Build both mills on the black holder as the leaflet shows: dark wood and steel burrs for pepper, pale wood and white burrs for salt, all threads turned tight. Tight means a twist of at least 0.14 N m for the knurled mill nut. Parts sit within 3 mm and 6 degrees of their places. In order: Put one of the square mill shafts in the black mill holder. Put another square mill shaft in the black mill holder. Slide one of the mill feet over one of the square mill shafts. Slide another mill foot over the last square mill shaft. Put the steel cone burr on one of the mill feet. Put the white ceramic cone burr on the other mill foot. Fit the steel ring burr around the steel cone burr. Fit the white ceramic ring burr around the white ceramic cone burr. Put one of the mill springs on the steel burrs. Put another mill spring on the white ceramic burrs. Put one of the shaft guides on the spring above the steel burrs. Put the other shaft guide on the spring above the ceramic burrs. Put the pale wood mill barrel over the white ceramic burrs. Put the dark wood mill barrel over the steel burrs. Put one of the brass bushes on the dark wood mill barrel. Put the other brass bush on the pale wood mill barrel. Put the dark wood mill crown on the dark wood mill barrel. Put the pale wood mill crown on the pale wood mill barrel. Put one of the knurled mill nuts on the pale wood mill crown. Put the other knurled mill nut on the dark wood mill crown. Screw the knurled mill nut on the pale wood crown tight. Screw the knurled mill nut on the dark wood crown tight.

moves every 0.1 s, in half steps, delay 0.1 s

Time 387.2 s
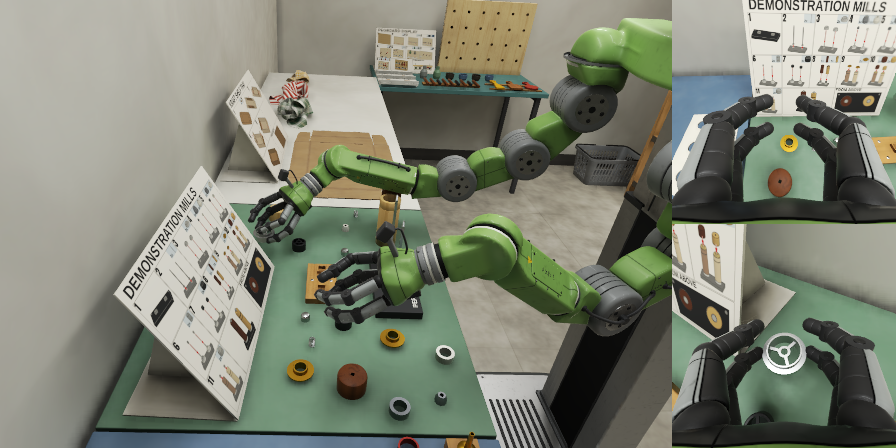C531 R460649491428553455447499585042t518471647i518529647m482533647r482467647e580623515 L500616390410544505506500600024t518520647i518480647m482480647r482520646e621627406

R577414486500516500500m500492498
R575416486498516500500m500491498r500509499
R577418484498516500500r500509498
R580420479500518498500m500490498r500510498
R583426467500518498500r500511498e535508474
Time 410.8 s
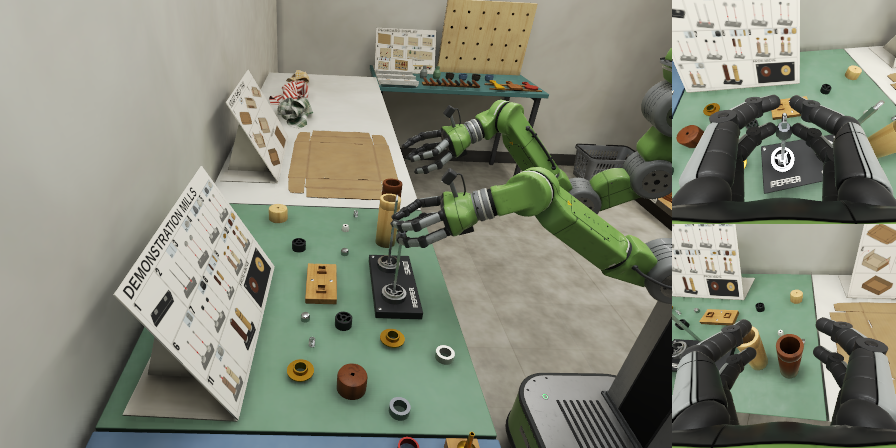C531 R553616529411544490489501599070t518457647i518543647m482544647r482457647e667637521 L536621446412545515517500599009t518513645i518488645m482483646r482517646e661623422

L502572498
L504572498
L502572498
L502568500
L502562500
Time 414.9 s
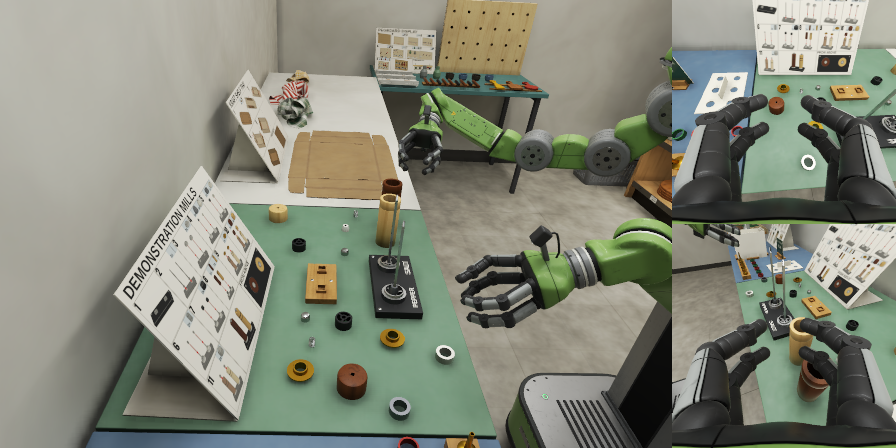C531 R555619526470537412405500532035t518474647i518525647m482526646r482475647e640613545 L557616391410544506506500600035t518526646i518474646m482474647r482525647e677626407

hold
B503500500
B510500500
R502500500 B521500500
R498502498500500500500 B532500500
R494504499 B542500500
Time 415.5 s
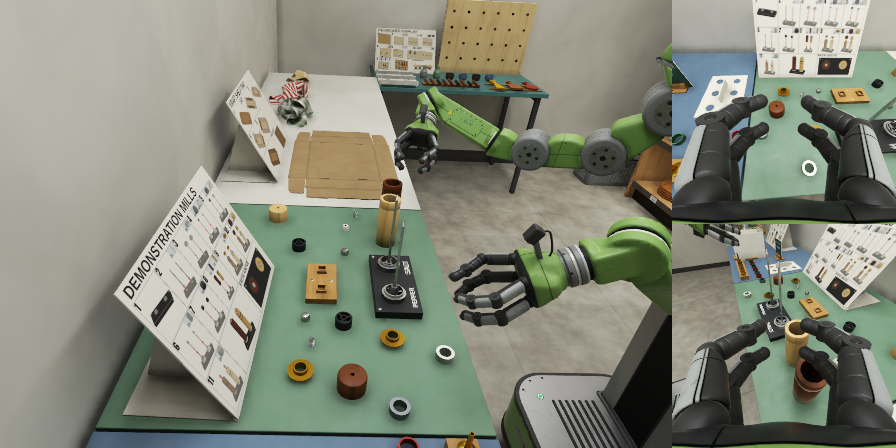C531 R550618526470537412406500533035t518474647i518525647m482526646r482475647e636613545 L552615391410543506506500600035t518526646i518474646m482474647r482525647e673626407

B548500500
B550500501
B549500501
B546500500
B540500500
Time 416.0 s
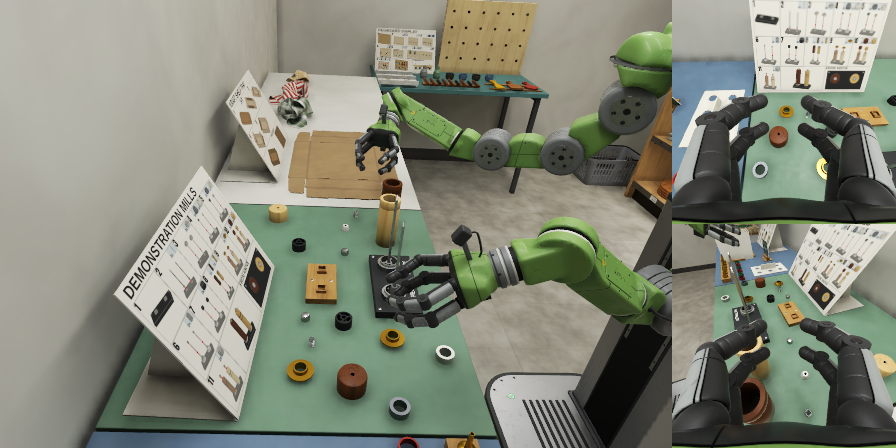C531 R524619525470537412405500532035t518474647i518525647m482526646r482475647e612613544 L525616390410544506506500600035t518526646i518474646m482474647r482525647e649626406

B532500500
B521500500
B510500500
hold
hold
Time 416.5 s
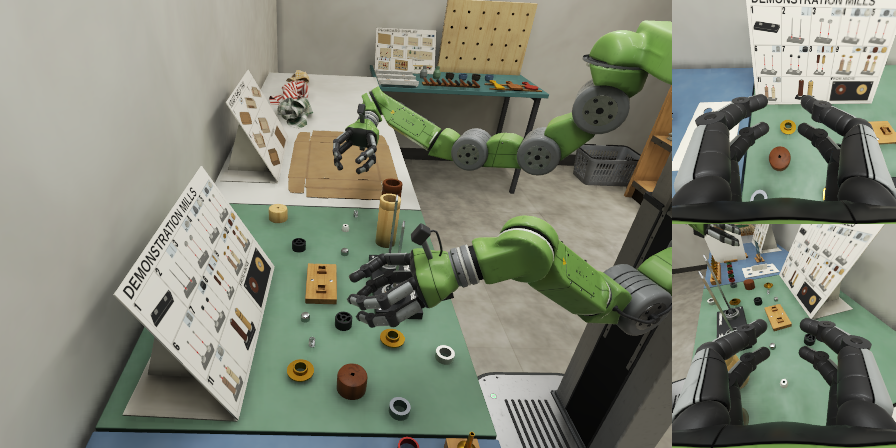C531 R511619524470537412405500532035t518474647i518525647m482526646r482475647e598613544 L513616389410544506506500600035t518526646i518474646m482474647r482525647e635626406

hold
hold
hold
hold
hold
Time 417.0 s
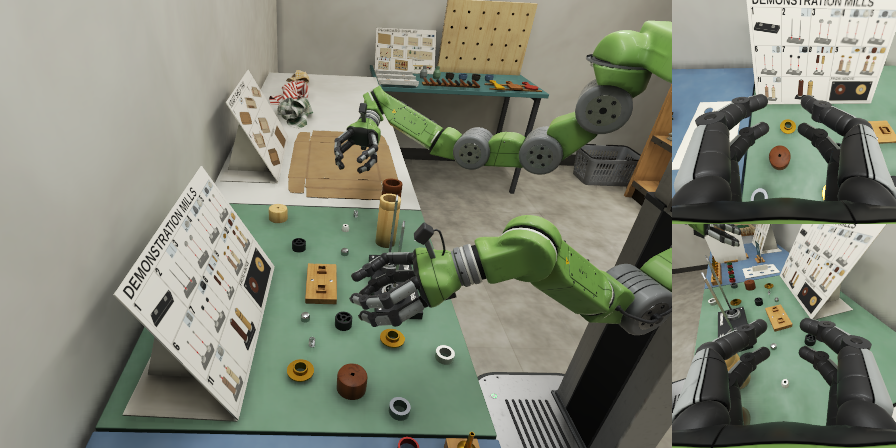C531 R512619524470537412405500532035t518474647i518525647m482526646r482475647e597613544 L514616389410544506506500600035t518526646i518474646m482474647r482525647e635626406

L506496499
hold
hold
R502516498
R502534498
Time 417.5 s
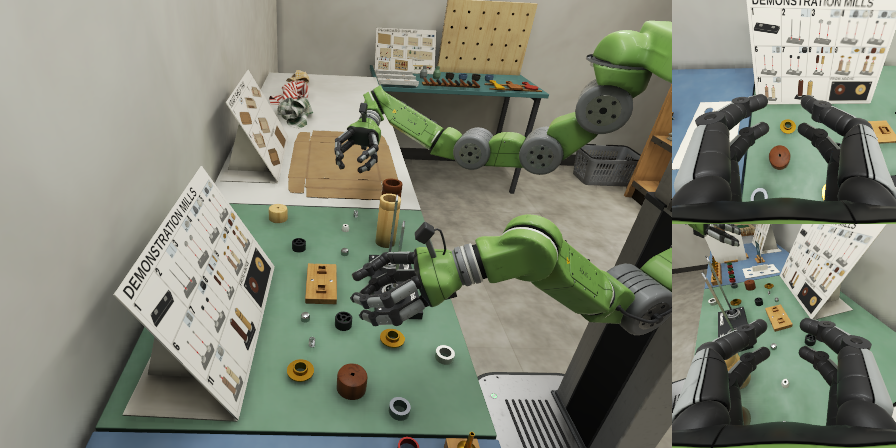C531 R512619525470537412405500533035t518474647i518525647m482526646r482475647e597613544 L514615389410544506506500600035t518526646i518474646m482474647r482525647e635626406

R504556500
R504572500
R504586500
R502590498
R502588498
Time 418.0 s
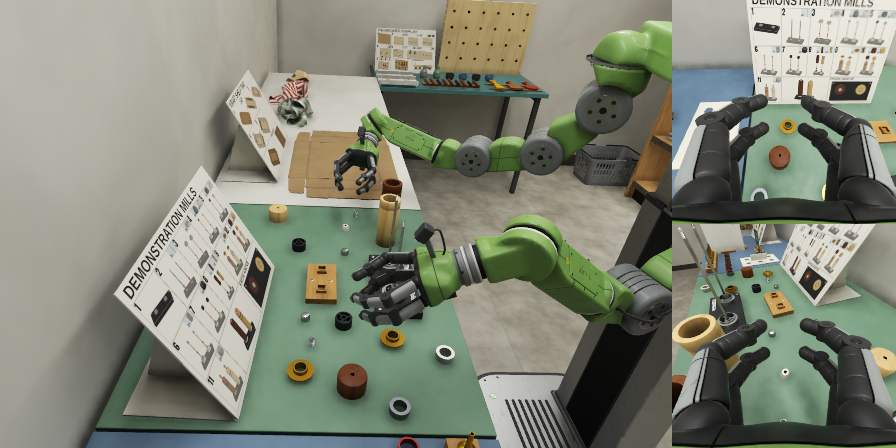C531 R513637524470537412405500532035t518474647i518525647m482526646r482475647e599618543 L514615389410544506506500600035t518526646i518474646m482474647r482525647e635626406

R504578500
R504560500
R504538500
R502516498
hold
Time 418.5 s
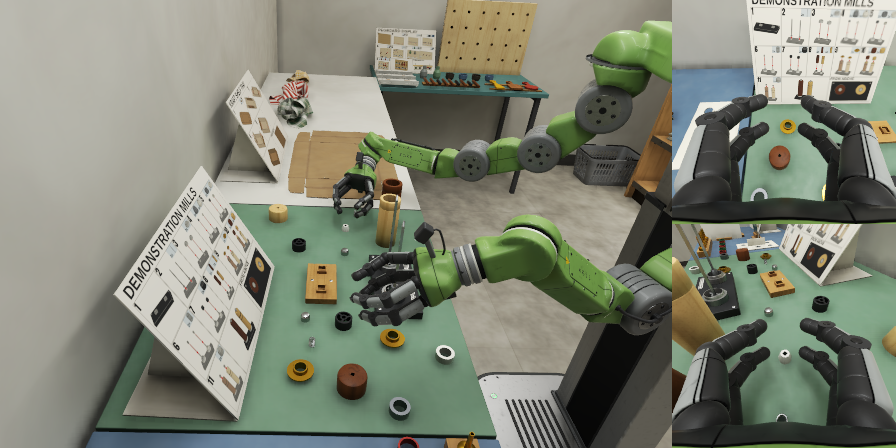C531 R513653524470537412405500532035t518474647i518525647m482526646r482475647e599621543 L514615389410544506506500600035t518526646i518474646m482474647r482525647e635626406

hold
R502498500
R502500500
R501512494
R501522490
R501528486
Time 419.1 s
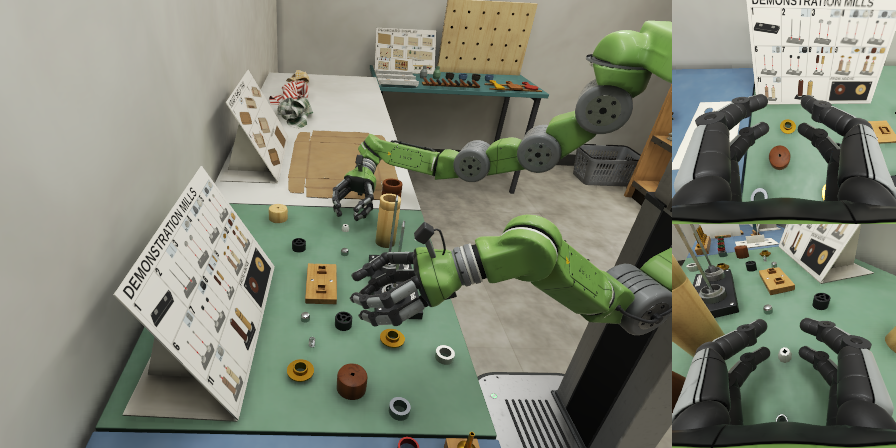C531 R512656524470537412405500532035t518474647i518525647m482526646r482475647e599622543 L514615389410544506506500600035t518526646i518474646m482474647r482525647e635626406

R498528484t500503500i500497500m500497500r500503500
R498526484t500509500i500491500m500492500r500509500
R499522486t500512500i500488500m500488500r500512500
R501514492t500503499i500495499m500496499r500505499
R502504496t500503498i500494498m500494498r500506498
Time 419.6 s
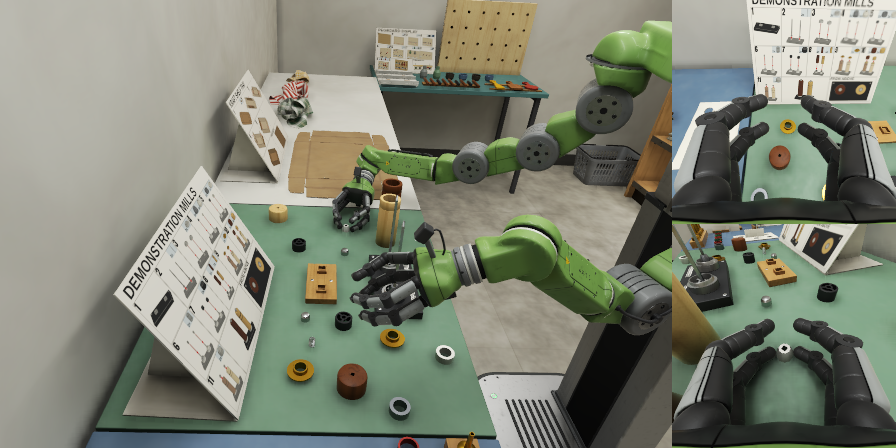C531 R512663520470537412405500532016t518484647i518516647m482518647r482483647e598623541 L514615389410544506506500600035t518526646i518474646m482474647r482525647e635626406

Rt500502499
Ri500496499m500494499r500506499
Rt500502500
Ri500499500
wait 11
R500484496
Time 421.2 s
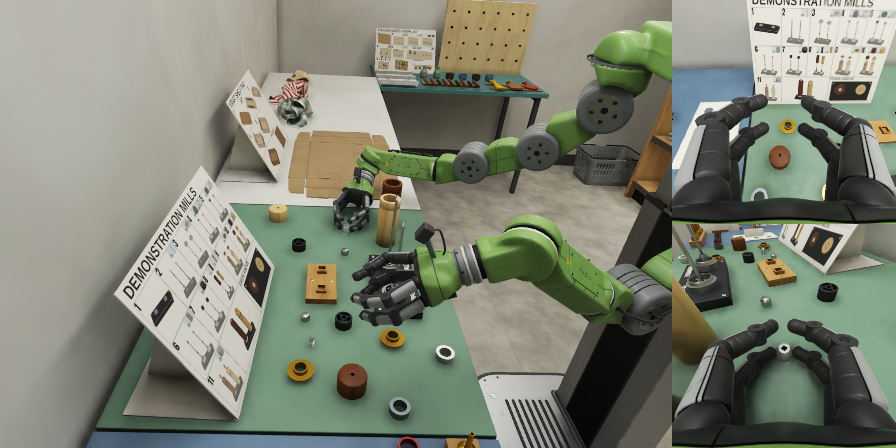C531 R512663520470537412405500532009t518487645i518512645m482517647r482483647e598622541 L514615389410544506506500600035t518526646i518474646m482474647r482525647e635626406

R497462492502502500500
R486436479500510500500
R480424464500516500500r500505498
R473414455500518500500
R471410451500518502500
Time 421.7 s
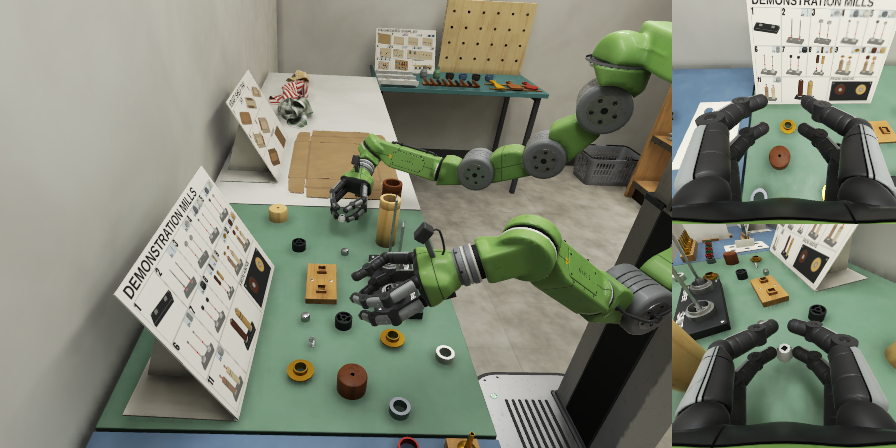C531 R508650515463538415408500540009t518487645i518512645m482517647r482483647e601625537 L514615389410544506506500600035t518526646i518474646m482474647r482525647e635626406

R467410451498518502500
R467412451498520500500
R470416447498520500500
R473418438500520502500
R476424430500520502500
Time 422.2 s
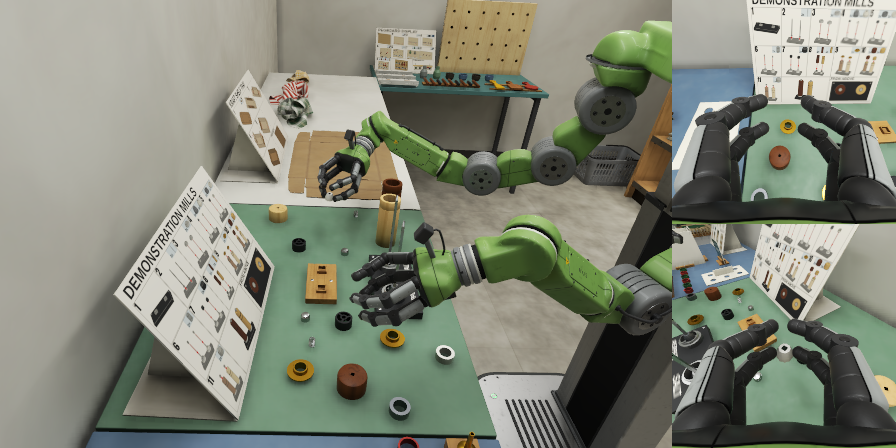C531 R498627502449538423417500555009t518487645i518512645m482517647r482483647e602625530 L514616389410544506506500600035t518526646i518474646m482474647r482525647e635626406

R478430422500522500500e493502456 Le498498500
R481442416498522500500
R484448409498520502500
R488454411500518502500
R491462416500518500500
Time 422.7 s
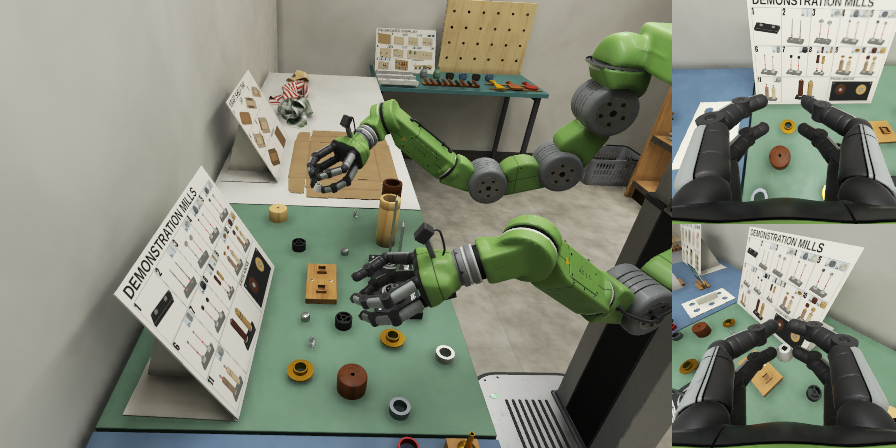C531 R492611481436538433428500570009t518487645i518512645m482517647r482483647e600624518 L514615389410544506506500600035t518526646i518474646m482474647r482525647e635626406

R493470434500514500500
R495480456500510502500
R498488480
hold
hold
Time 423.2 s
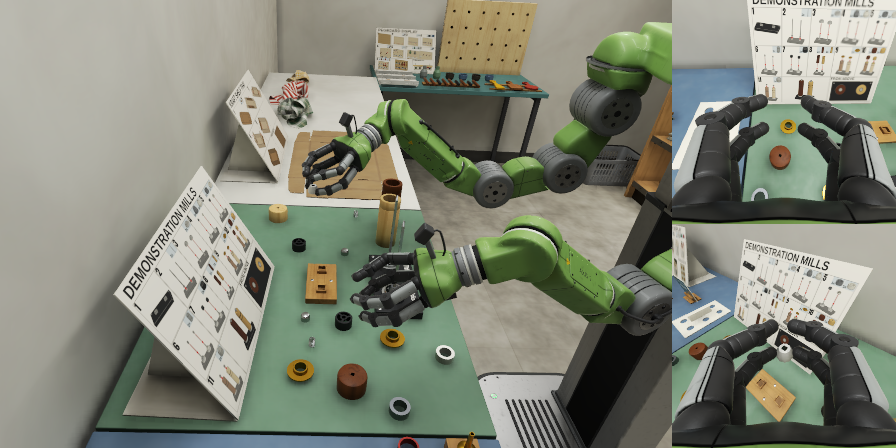C531 R490606468430538440435500576009t518487645i518512645m482517647r482483647e600623509 L514616389410544506506500600035t518526646i518474646m482474647r482525647e635626406

hold
hold
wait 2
R504498502
hold
hold
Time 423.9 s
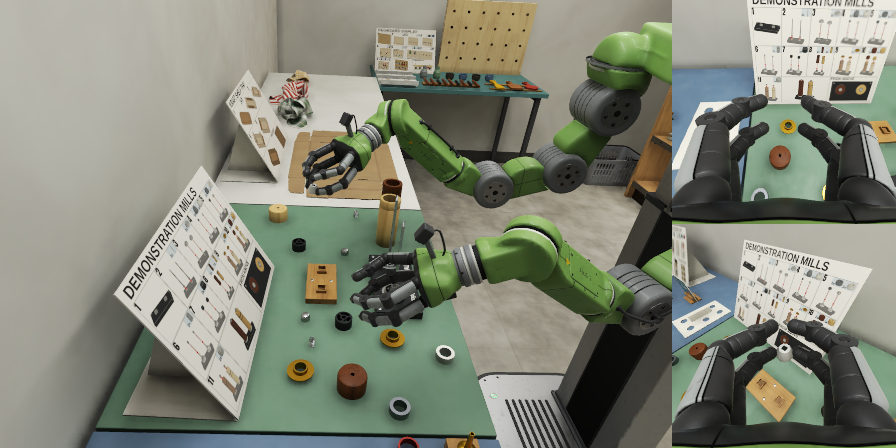C531 R490606468430538440435500576009t518487645i518512645m482517647r482483647e600623509 L514616389410544506506500600035t518526646i518474646m482474647r482525647e635626406

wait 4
B498500500
B488500500
B473500500
R510494501 B458500500
B448500500
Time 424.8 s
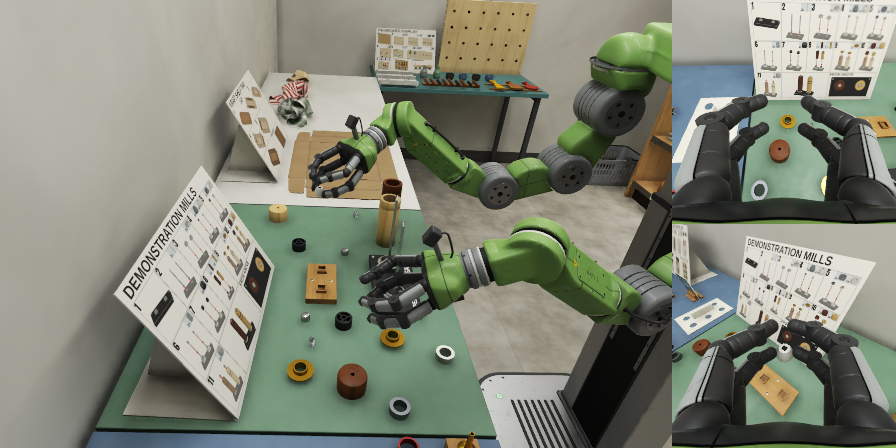C531 R496607468430538440435500576009t518487645i518512645m482517647r482483647e605623509 L520617389411544506506500600035t518526646i518474646m482474647r482525647e640626406

B442500499
B440500499
B445500500
B454500500
B467500500
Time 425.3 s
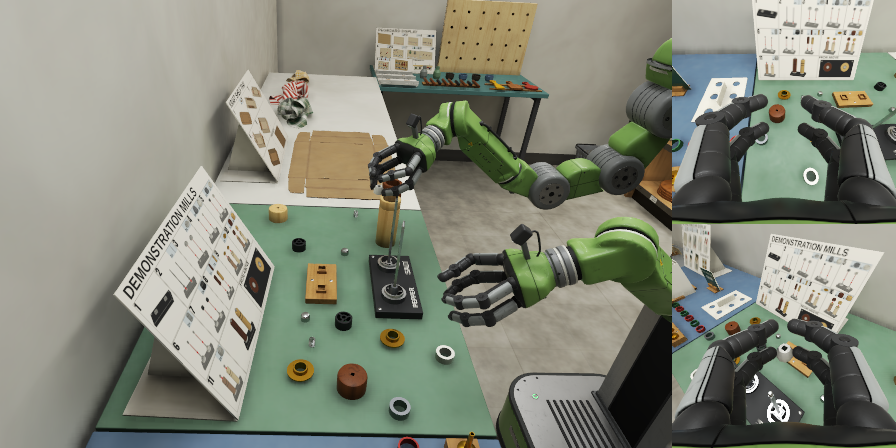C531 R528605470429537440435499576009t518487645i518512645m482517647r482483647e634623510 L551615390410543506506500600035t518526646i518474646m482474647r482525647e669626407

B482500500
hold
hold
hold
hold
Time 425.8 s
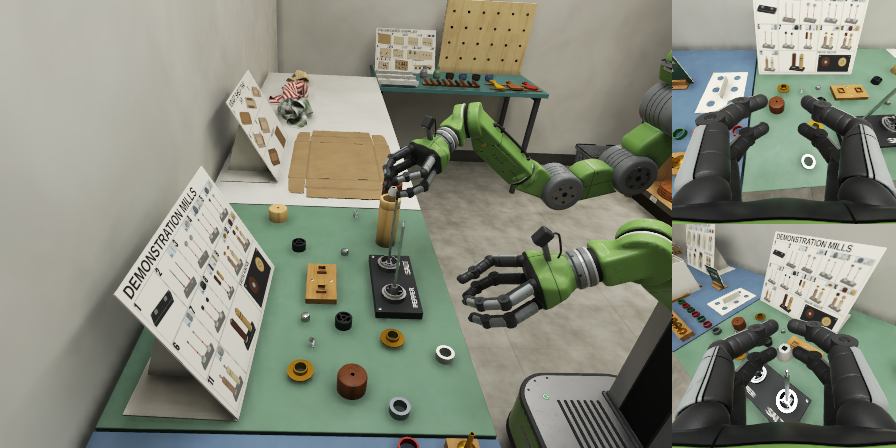C531 R533606470430538440435500576009t518487645i518512645m482517647r482483647e643623511 L556616391410544506506500600035t518526646i518474646m482474647r482525647e678626407

hold
hold
hold
hold
hold
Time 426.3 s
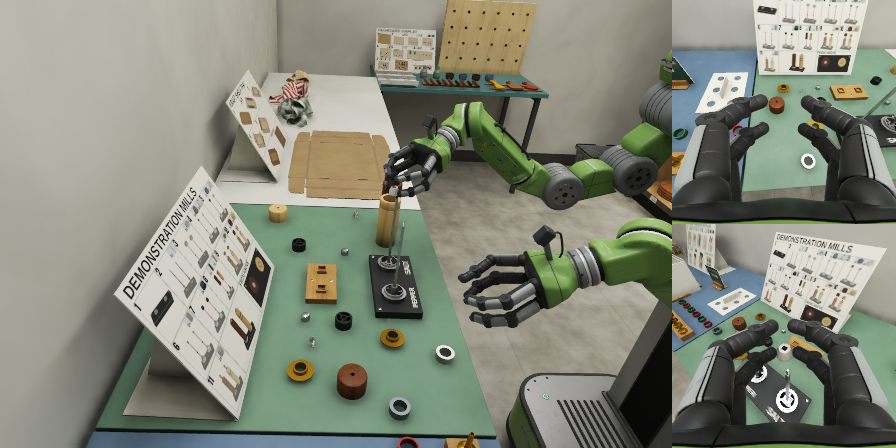C531 R534606470429537440435500576009t518487645i518512645m482517647r482483647e643623511 L557615391410544506506500600035t518526646i518474646m482474647r482525647e678626407

hold
hold
hold
hold
hold
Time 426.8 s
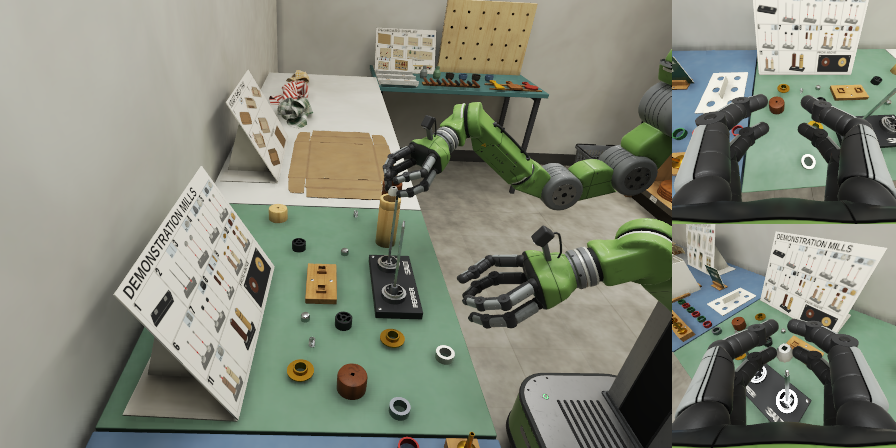C531 R533606470429537440435500576009t518487645i518512645m482517647r482483647e643623511 L557615391410544506506500600035t518526646i518474646m482474647r482525647e678626407

hold
hold
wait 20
R509500507
R513500513498502502500
R518502518496504502500
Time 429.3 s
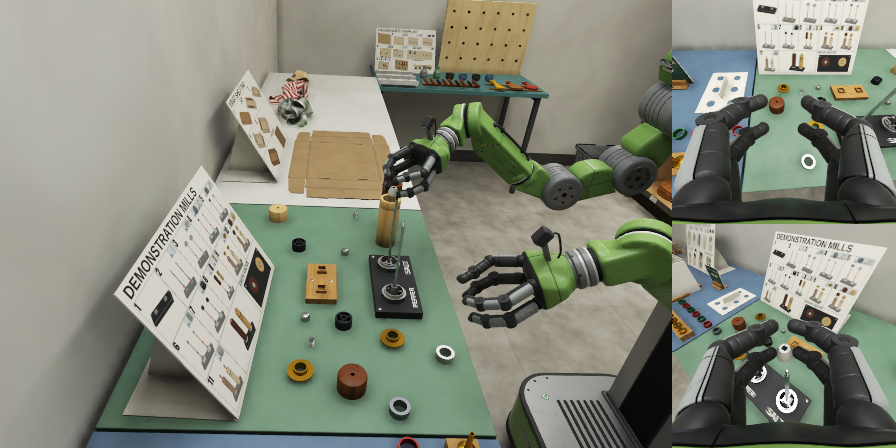C531 R534606470429538440435500576009t518487645i518512645m482517647r482483647e644623511 L557616391410544506506500600035t518526646i518474646m482474647r482525647e678626407

R518504518
R511504511498502500500
R504508504
R502512500
R502514500
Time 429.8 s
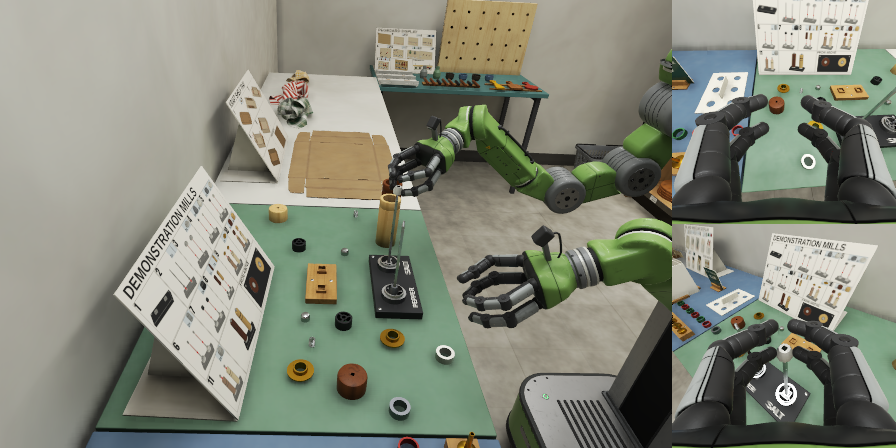C531 R537607473428536441437500577009t518487645i518512645m482517647r482483647e647626512 L557615391410544506506500600035t518526646i518474646m482474647r482525647e678626407

R502514500
R502514500
R502514500
R502516500
R502530502
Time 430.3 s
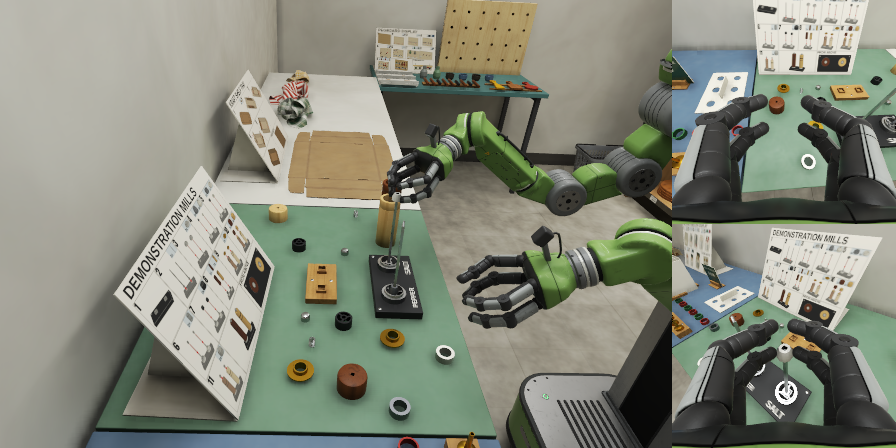C531 R536611473428536441437501577009t518487645i518512645m482517647r482483647e648628512 L557615391410544506506500600035t518526646i518474646m482474647r482525647e678626407

R502546502
R502560500
R502568500
R504574500
R504576502
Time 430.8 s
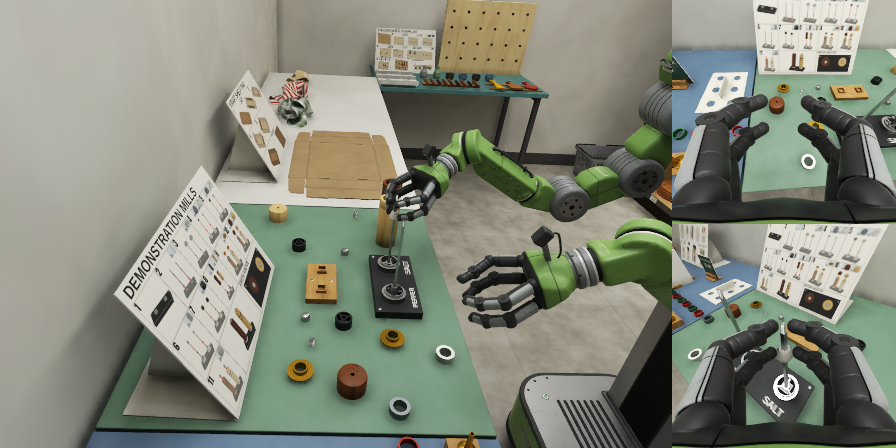C531 R536624473428536441437500577009t518487645i518512645m482517647r482483647e652633512 L557616391410544506506500600035t518526646i518474646m482474647r482525647e678626407

R502574502
R502572502
R502568500
R502560500
R502544500
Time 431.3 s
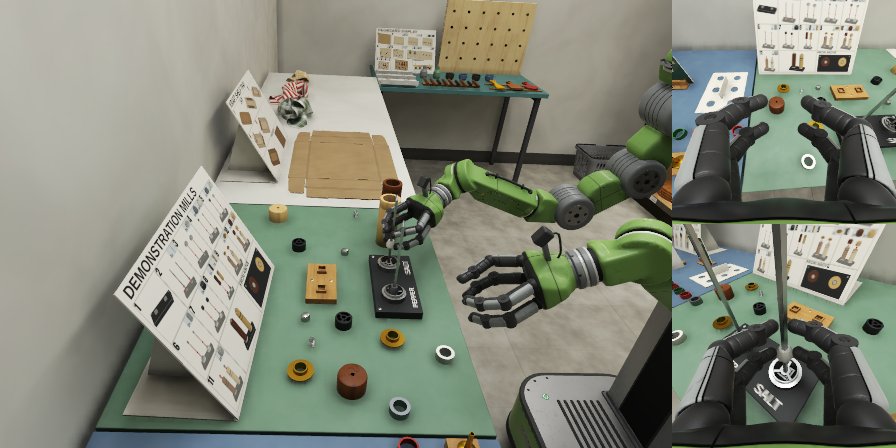C531 R536644473428536441437501577009t518487645i518512645m482517647r482483647e657638512 L557616391410544506506500600035t518526646i518474646m482474647r482525647e678626407

R502528502
R502518500
R502512500
R502508500t500497501i500503501m500498499r500502499
Rt500491501i500509501m500504500r500496500
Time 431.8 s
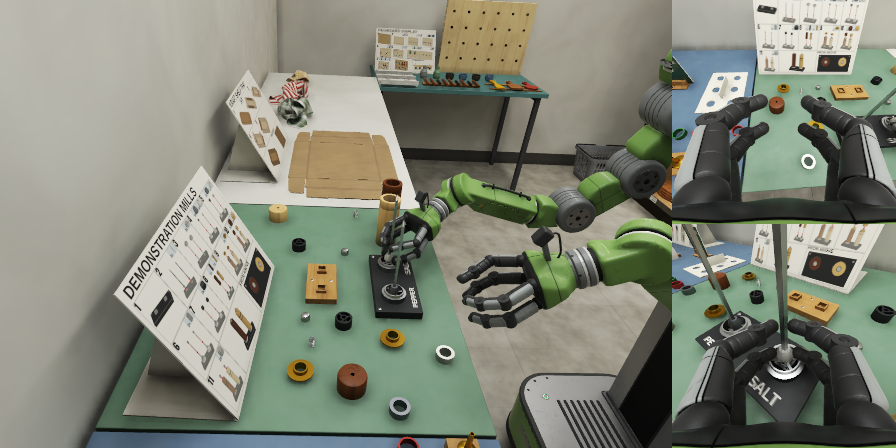C531 R536652473428536441437500577009t518487645i518512645m482517647r482483647e658640512 L557615391410544506506500600035t518526646i518474646m482474647r482525647e678626407

Rt500488501i500513501m500508500r500492500
Rm500508500r500492500
hold
Rm500502500
hold
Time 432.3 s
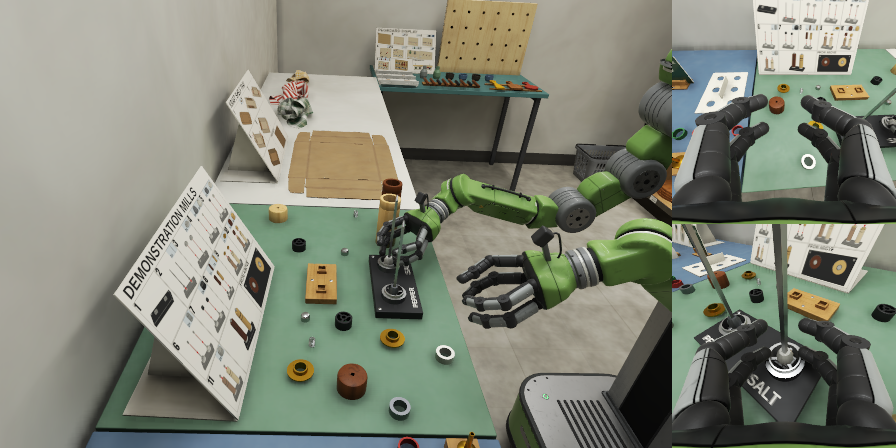C531 R536653473428536441437501577034t518475647i518525646m482526647r482475647e658640512 L557616391410544506506500600035t518526646i518474646m482474647r482525647e678626407

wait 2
R515486512 L496510496500494500500t500506500i500494500m500494500r500506500
R531472523 L489522493500488498500t500508500i500492500m500492500r500508500
R542458534500502500500 L481536490502480498500
R542442538500506500500 L474548487502472496500
R532422537502514498500 L468558485502468496500
